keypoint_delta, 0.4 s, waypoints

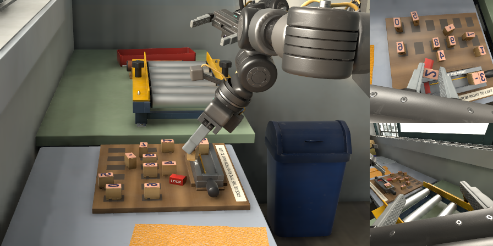R 75 292 1610, -71 13 -70, -70 -30 65, 110. L 24 425 1079, -55 82 17, 29 0 96, 29. Base. Camera 512, 1 33 94, 100 -2 0

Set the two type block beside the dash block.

R500500500500500501500500501 L509500576476500405529500424 B500500500
